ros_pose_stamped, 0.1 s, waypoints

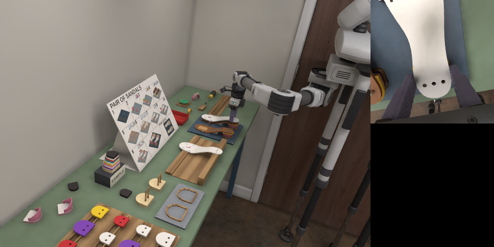R 612 42 63, -1 0 -100, 0 -100 0, 48. Base. Camera 373 1486 761, 29 -83 -47, -92 -38 11
pose: {position: {x: 0.6123, y: 0.0424, z: 0.0626}, orientation: {x: -1.000, y: 0.000, z: 0.003, w: 0.002}}
gripper: {position: 0.0477}
base: {forward: 0.0000, left: 0.0000, turn_left: 0.000}

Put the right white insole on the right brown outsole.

pose: {position: {x: 0.6120, y: 0.0430, z: 0.0596}, orientation: {x: -1.000, y: 0.001, z: 0.001, w: 0.000}}
gripper: {position: 0.0378}
base: {forward: 0.0007, left: 0.0000, turn_left: 0.000}
